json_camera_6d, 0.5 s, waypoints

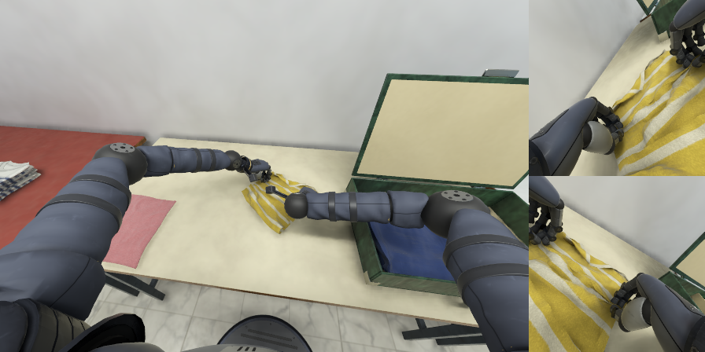R 150 117 700, 8 59 81, 54 -70 46, 0, tips 17 45 120, 20 60 125, 4 60 124, -13 57 122, -27 59 110. L 0 21 798, 14 64 76, -78 54 -31, 0, tips 16 -45 121, 20 -59 125, 5 -58 124, -12 -55 122, -28 -57 109. Base. Head 10 45. Camera 594, 0 -71 -71
{"right": {"position": [0.150, 0.117, 0.700], "rotation": [-0.839, -0.399, 0.370, 0.539, -0.704, 0.463], "gripper": 0.000, "thumb": [0.017, 0.045, 0.120], "index": [0.020, 0.060, 0.125], "middle": [0.004, 0.060, 0.124], "ring": [-0.013, 0.057, 0.122], "little": [-0.027, 0.059, 0.110]}, "left": {"position": [0.000, 0.021, 0.798], "rotation": [0.610, 0.548, -0.572, -0.780, 0.543, -0.311], "gripper": 0.000, "thumb": [0.016, -0.045, 0.121], "index": [0.020, -0.059, 0.125], "middle": [0.005, -0.058, 0.124], "ring": [-0.012, -0.055, 0.122], "little": [-0.028, -0.057, 0.109]}, "base": [0.000, 0.000, 0.000], "head": [0.173, 0.786]}

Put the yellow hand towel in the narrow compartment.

{"right": {"position": [0.149, 0.096, 0.679], "rotation": [-0.839, -0.399, 0.370, 0.539, -0.704, 0.463], "gripper": 0.000, "thumb": [0.017, 0.053, 0.117], "index": [0.020, 0.051, 0.122], "middle": [0.004, 0.056, 0.123], "ring": [-0.013, 0.056, 0.122], "little": [-0.027, 0.058, 0.110]}, "left": {"position": [0.000, 0.000, 0.777], "rotation": [0.610, 0.549, -0.572, -0.780, 0.543, -0.311], "gripper": 0.000, "thumb": [0.017, -0.055, 0.117], "index": [0.020, -0.048, 0.122], "middle": [0.005, -0.055, 0.123], "ring": [-0.012, -0.054, 0.122], "little": [-0.028, -0.056, 0.109]}, "base": [0.000, 0.000, 0.000], "head": [0.173, 0.787]}
